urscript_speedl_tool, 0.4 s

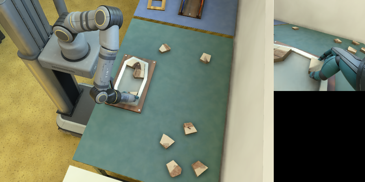R -25 986 526, 18 83 53, 94 1 -33, 27, tips 12 11 104, 13 63 105, 5 37 53. Base. Camera 1025, 0 87 49, 100 0 0

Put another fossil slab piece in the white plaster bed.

speedl(in_tool([0.000, 0.000, 0.000, 0.00, 0.00, 0.00]), a=5)
rq_move(157)
set_thumb([-0.001, -0.034, 0.003])
set_index([-0.004, 0.033, 0.006])
set_middle([0.000, 0.000, 0.000])
set_base([0.000, 0.000, 0.000])
